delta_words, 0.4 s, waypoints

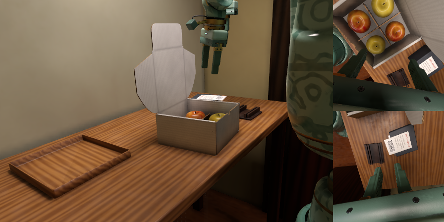R 215 20 1048, -2 100 0, -84 -1 54, 25. L 137 116 858, -12 99 7, -21 -10 97, 82. Base. Camera 352, -2 29 96, 100 6 0

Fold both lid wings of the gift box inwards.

R left 1 L left 1 B491475537
